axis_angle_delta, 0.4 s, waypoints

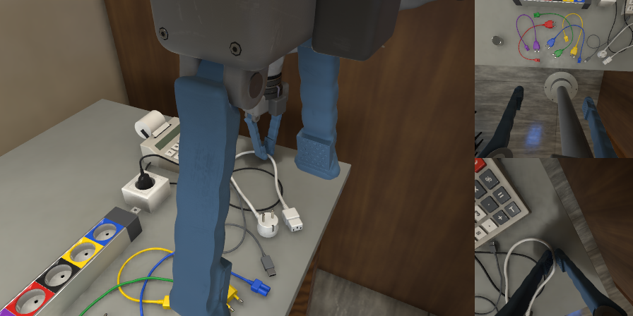R 647 -212 802, 0 -1 -100, -17 -98 1, 5. L 364 202 1111, 0 0 -100, 5 -100 0, 124. Camera 282 331 1273, 51 -62 -60, -79 -62 -3

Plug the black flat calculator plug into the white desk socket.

right position: -3.4 -3.0 -0.1; rotation: 0.00 0.00 -1.00 12.1; gripper: 0.6
left position: 0.0 0.0 0.0
